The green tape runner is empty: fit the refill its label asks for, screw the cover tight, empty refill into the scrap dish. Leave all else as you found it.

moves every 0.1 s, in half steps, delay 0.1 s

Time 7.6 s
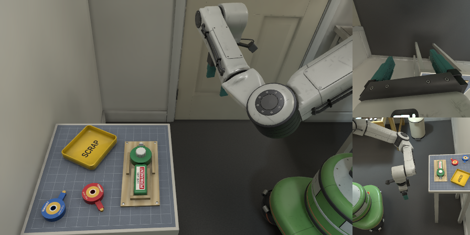C543 R542642437500600500533500406094e556597357

hold
B502499500
B509496500
B517492500
B524488500
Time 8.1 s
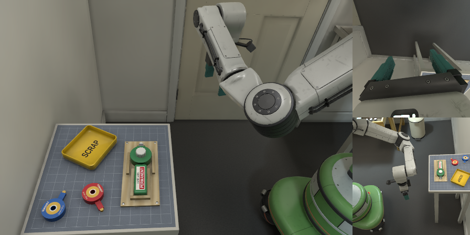C543 R540642437500600500533500406094e555597357

B529486500
B532485500
B533484500
B532485500
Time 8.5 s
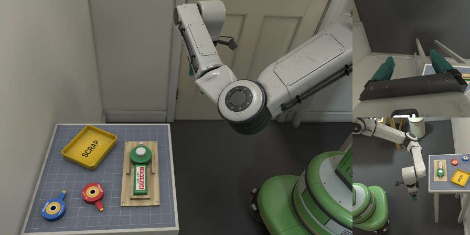C543 R525642439500600500533500406094e541597358

B528487500
B522490500
B514493500
hold
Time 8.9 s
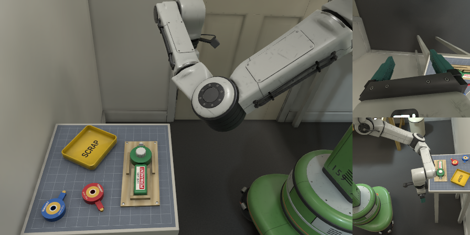C543 R513643440500600500533500406094e528597359

hold
hold
hold
R495498488500524500460e481466481
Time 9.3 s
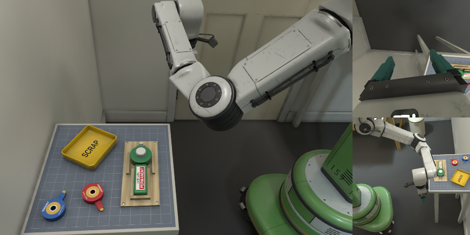C543 R512642440500600500533500406094e526597360

R488498473500552500460e473448464
R477498454500582500460e476442450
R474496444500604500500e486446443
R471494438500614500460e490442441
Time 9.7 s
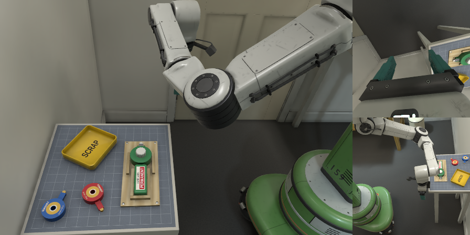C543 R509642434500600500491500400083e522589353

R473496438500616500466e494442444
R474496442500610500500e502458450
R474496446500604500500e507466455
R474496446498604500500
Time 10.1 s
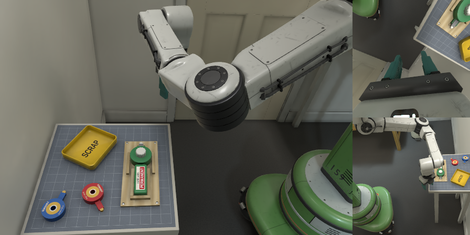C543 R504641421500600500422500438047e521578341

R474496442498608500500
R474496442500610500500
R474496440500612500500e507452461
R474496440500614500500e507450463
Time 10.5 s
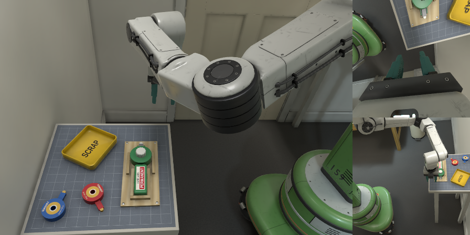C543 R498641409500600500400500510044e523570332

R472496440500614500500e511456465
R472496442500612500500e514462467
R474496442500610500500e514466471
R474496444500608500500e514468473
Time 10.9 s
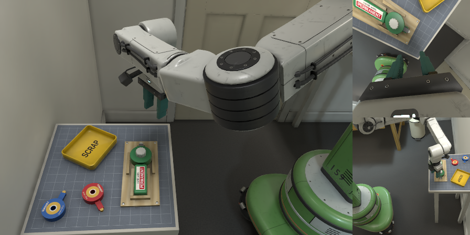C543 R492640397500600500438500579044e525560325

R474498444500608500500e514470475
R474498446500604500500
R479498453500586500500
R486500469500564500500
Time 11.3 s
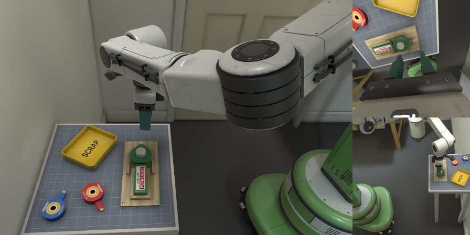C543 R487640385500600500508500600044e528554320

R493508484500534500500
R498516494500512500500
R500516498
R500512500
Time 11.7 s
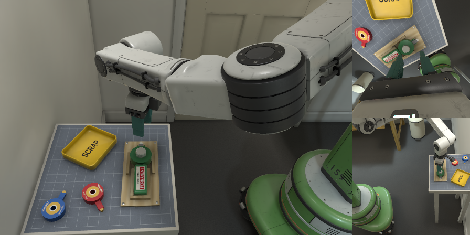C543 R485642382500600500529500596044e529554318

hold
R502502502
hold
hold
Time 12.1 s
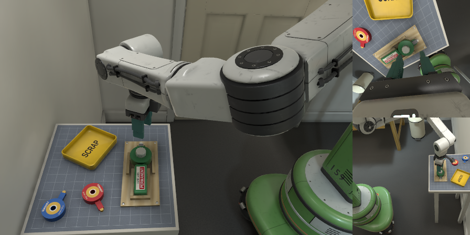C543 R485643382500600500529500596044e530556318

hold
R497520486500512502497
R496544474500524502500e508512495
R496566474500530500500
R497572482500530500500
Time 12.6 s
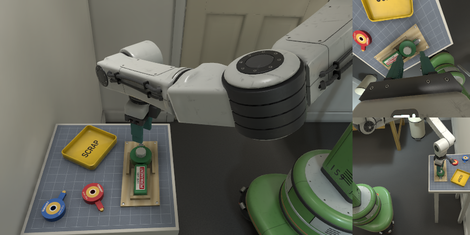C543 R485648379500600500537500593044e530557318

R499562492500528500500
R500544496500524500500
R500524500500516500500
R502512500500508500500
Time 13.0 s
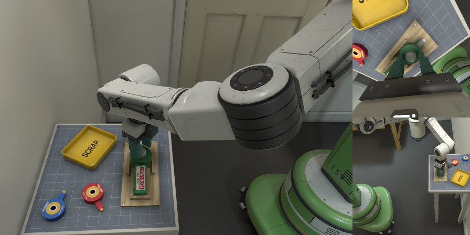C543 R484660377500600500555499584041e531564320

R500504500
hold
hold
R500498500500500500476
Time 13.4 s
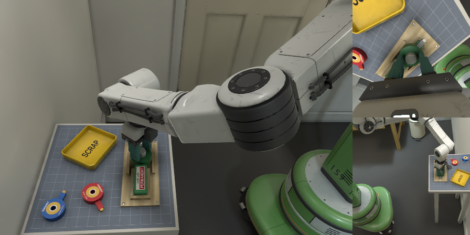C543 R485662377500600500558499582041e531565320

hold
hold
hold
hold
hold
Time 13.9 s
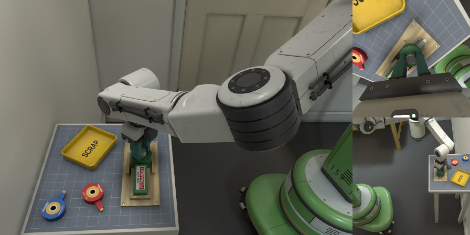C543 R485662377500600500558499582027e531565320

hold
hold
R500498500500454500500
R500498500498408500500e508512497
R502500500498386500500
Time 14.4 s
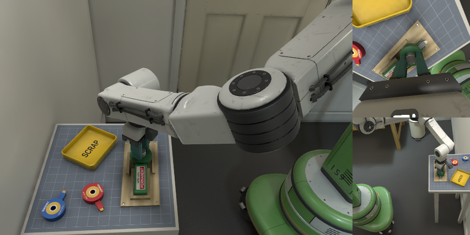C543 R484662377500600501540499592027e531566320

R502500502500384500500e510518497
R502500502500384500500
R500498500500384500500
R500498500500384500500
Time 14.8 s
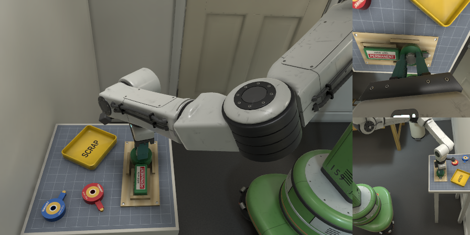C543 R485662377500600500459500591027e533569319

R500500500500384500500e514524499
R500500502500384500500
R500498502500384500500
R502498502500384500500e516528503
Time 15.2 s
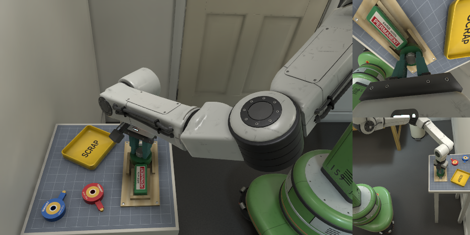C543 R484662377500600500405500531027e537575319

R502500502500386500500
R500500502500386500500
R500500502502384500500e518534505
R500500502502384500500
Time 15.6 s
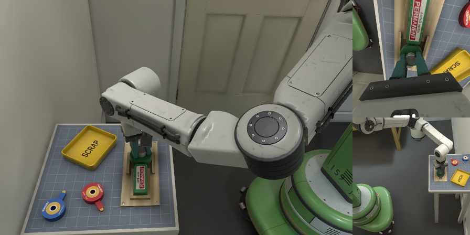C543 R485662377500600499413500451027e540582320

R500498502500384500500
R500498502500384500500e521536511
R502500502502384500500
R502500502502384500500
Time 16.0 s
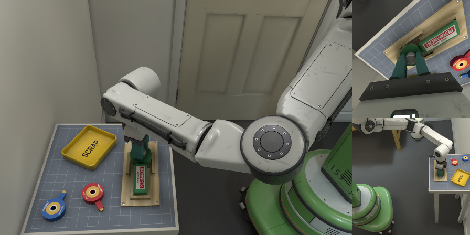C543 R485662377500600499478499403027e544589322

R500500502502384500500e523540518
R500500500500384500500
R500500500500386500500
R500500502500386500500e522540524
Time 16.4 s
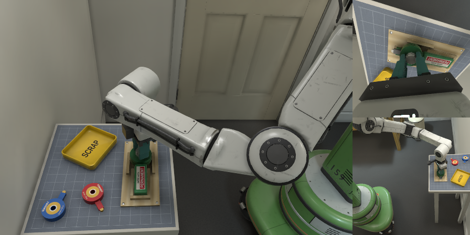C543 R485662377500600500557500418027e549597325

R500498500500384500500
R500498500500384500500e522538528
R500500500500384500500
R500500500500384500500e521538535
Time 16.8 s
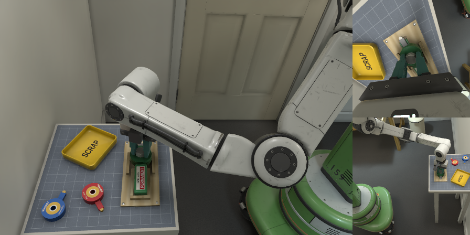C543 R485661377501600500599500486027e554606331

R502498502500384500500
R500498502500386500500e519534539
R500500500498390500500
R500500500498410500500
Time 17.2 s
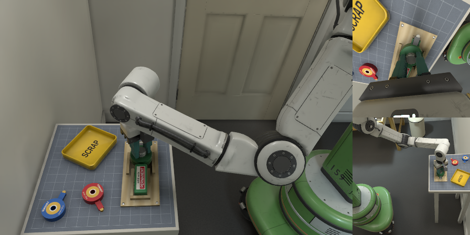C543 R485661377500600501577499564027e558614339

R500500500500434500500e510516523
R500498500500450500500
R498496502500452502500e513526547
R500498502500458502510e519536571
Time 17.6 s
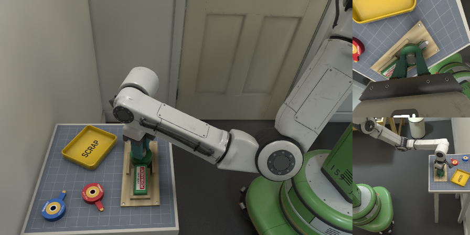C543 R484661377500600500539500592027e560617345

R502502500500476500500
R502502500
hold
hold
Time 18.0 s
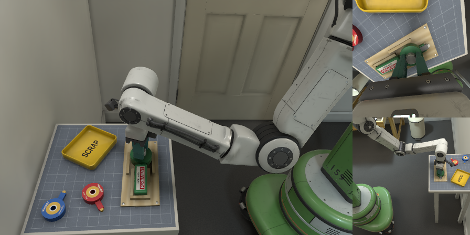C543 R485661377500600500524500597031e563622354

hold
R500498500500518500500
R500498500500560500500
R500498500500598500500
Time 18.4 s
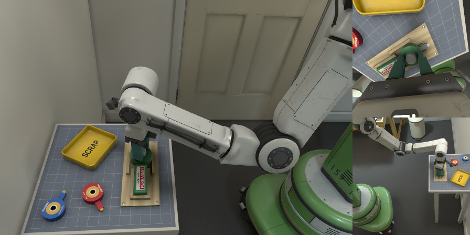C543 R485661377500600500534500594037e563622353

R500498500500614500500
R500498500500616500500e487478457
R500498500500616500500
R502500500500614500500e483470455
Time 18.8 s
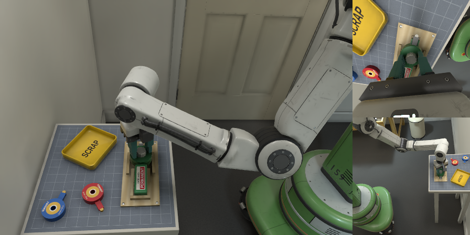C543 R484661377500600500591500541037e561619347

R500500502500614500500
R500500500500616500500
R500498500500616500500e479464457
R502498500500616500500
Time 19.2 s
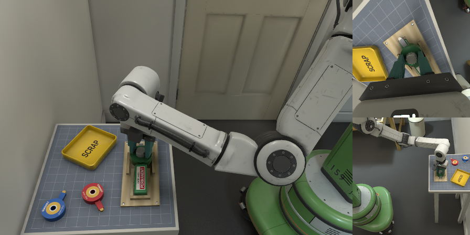C543 R485661377500600500592500460037e557612338

R500498500500614500500
R500500502500614500500e477458466
R500500500500616498500
R500498498500616498500
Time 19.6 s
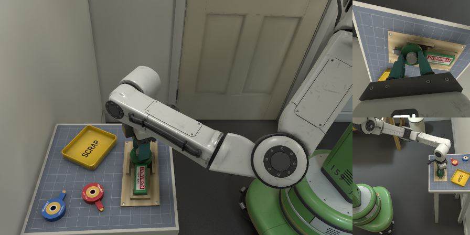C543 R485661377500600500533500405037e553604330

R500498500500616500500
R500500500500616500500e478458476
R500500500500616500500
R500498500500614500500
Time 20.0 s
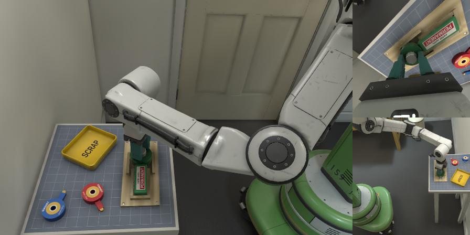C543 R485661377500600499452499413037e548596325

R502498502500614500500e479460484
R500500502500616500500
R500500500500616500500
R500500500500616500500
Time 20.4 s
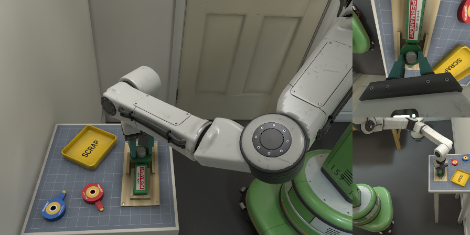C543 R485661377500600500403500477037e544587321

R500498500500616500500e479462491
R500498500500616498500
R500498500500614498500
R500500500500614500500e484468495
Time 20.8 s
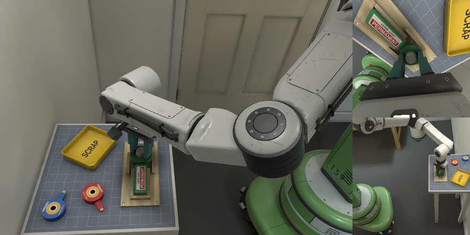C543 R485661377500600500417500556037e539580320

R500500500502616500500
R500498500500616500500
R500498500500616500500e484470499
R502500500500616500500
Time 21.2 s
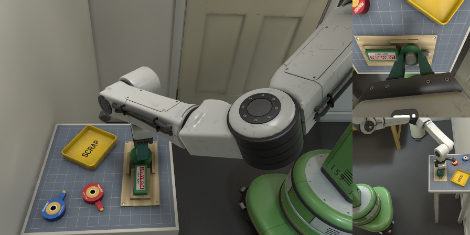C543 R484661377500600500485500599037e536574319

R500502500500616500500
R500502500500598500500
R500500500500556500500
hold
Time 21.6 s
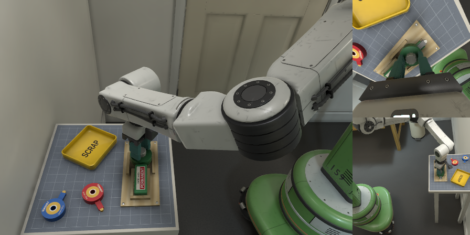C543 R484661377500600500556500583037e533569319

hold
R500498500500500500480
hold
hold
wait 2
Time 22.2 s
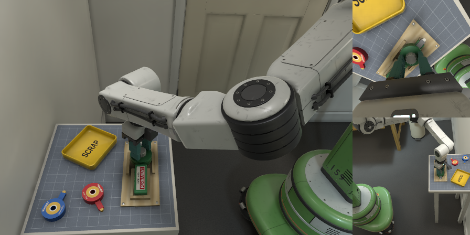C543 R485661377500600500558500581033e533569319

hold
hold
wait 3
R500500500500454500500e502504500
R500500500500408500500
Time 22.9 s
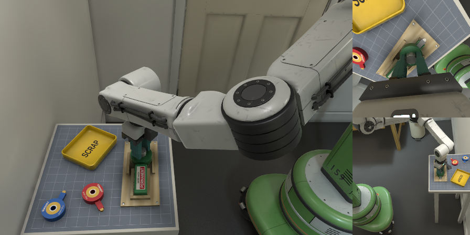C543 R485661377500600500558500581027e533569319

R500500500500386500500
R502500502500384500500e514524499
R500500502500384500500
R500500500500384500500
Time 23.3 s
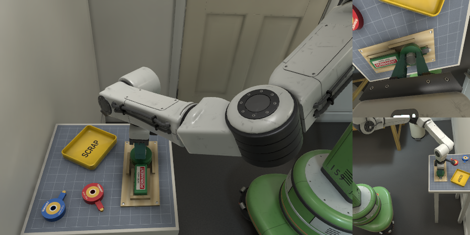C543 R485661377500600500489500599027e535573319

R500500500502384500500
R500500502500384502500e518528501
R500500502500384500500
R500500502500384500500
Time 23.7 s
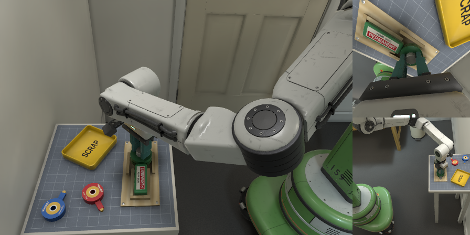C543 R485661377500600500419500559027e539579319

R500500502500384500500
R502500502500386500500e519534507
R502500502500386500500
R500500502502384500500
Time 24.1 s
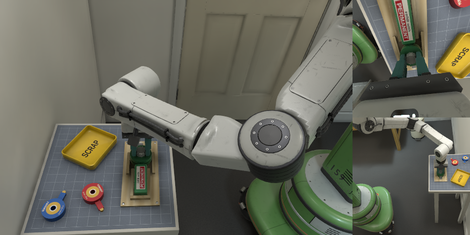C543 R485661377500600499402500480027e543586321

R500500502502384500500e523538514
R500500502500384500500
R500500502500384500500
R500500502500384500500
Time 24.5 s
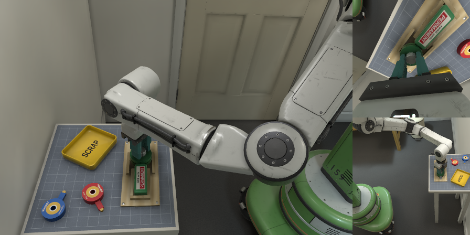C543 R485661377500600500449500414027e547594324

R500500502500384500500e522540522
R500500500500384500500
R500500500500386500500
R502500500500386500500e522538530
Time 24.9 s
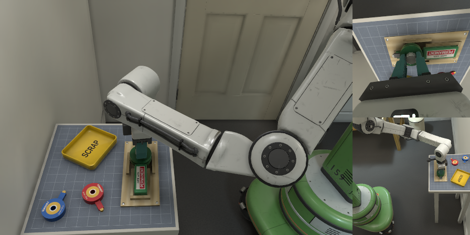C543 R484661377500600500529500404027e552602329

R502500502500384500500
R500500500500384500500
R500500502500384500500e519534539
R500500500500384500500
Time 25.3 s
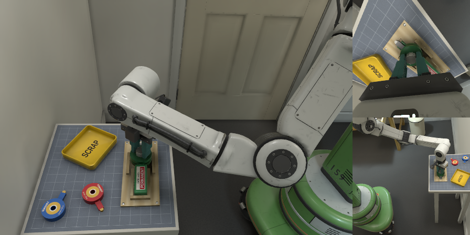C543 R485661377500600500590500457027e556611336

R500500500500384500500
R500500500500386500500e515530543
R500500502500386500500
R500500500500384500500e511522539
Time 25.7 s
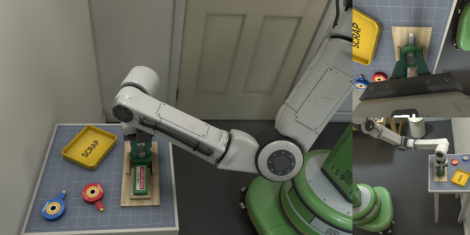C543 R485661377500600500593500537027e560617345

R500500502500384500500
R500498500500392500500
R502494500500432500500
R500488500500474500500
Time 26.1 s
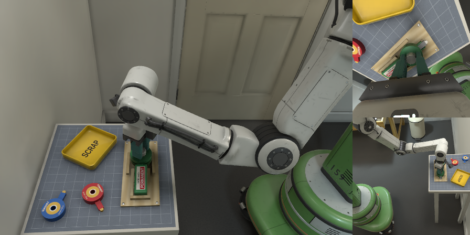C543 R485661377500600501536499593027e562622353

R500484500
R500482500
R500486500
hold
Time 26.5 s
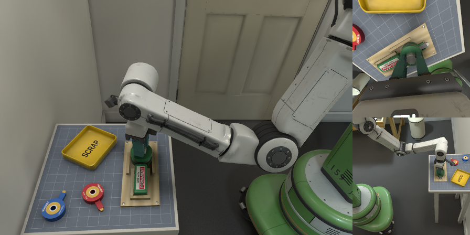C543 R485658377500600501525499597027e562622354

R500496500
R500498500
hold
hold
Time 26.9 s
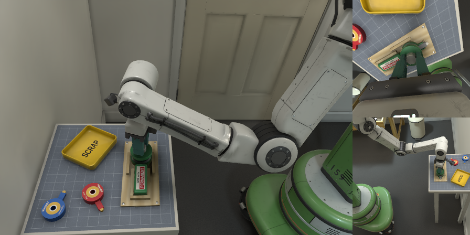C543 R485657377500600501525499597027e562622354

R499490514498520500500
R498482530498542500500
R496480556500570500500
R494488579502588500500
